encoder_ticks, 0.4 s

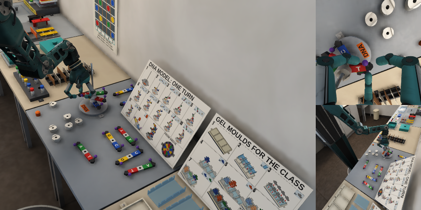R joints -46 24 60 -38 -93 -78, 413 250 82, -2 0 -100, -57 82 1, 43, tips 0 -31 136, 25 14 136, -26 15 136. Torso joints 840. Base. Camera -36 -939 1016, 48 63 -61, 83 -56 8
1524,2322,2725,1612,991,1161,43,0,-31,136,25,14,136,-26,15,136,840,0,0,2048

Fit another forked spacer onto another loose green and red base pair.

1524,2316,2764,1611,966,1142,44,0,-30,137,26,15,137,-26,15,137,840,0,0,2048
